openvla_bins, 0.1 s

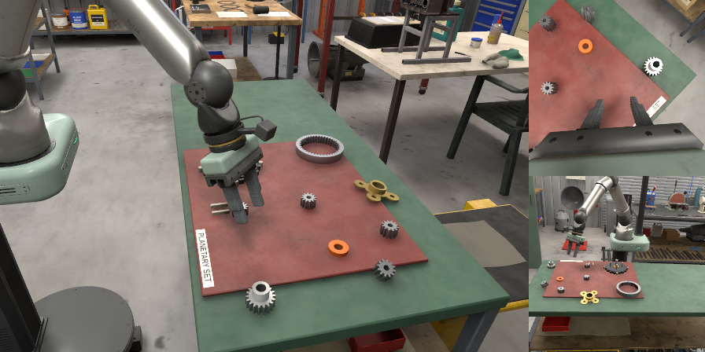R -27 57 703, 27 89 37, -48 46 -75, 48. Camera 525, 4 -84 -54

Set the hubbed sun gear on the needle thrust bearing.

131 140 113 128 128 128 110
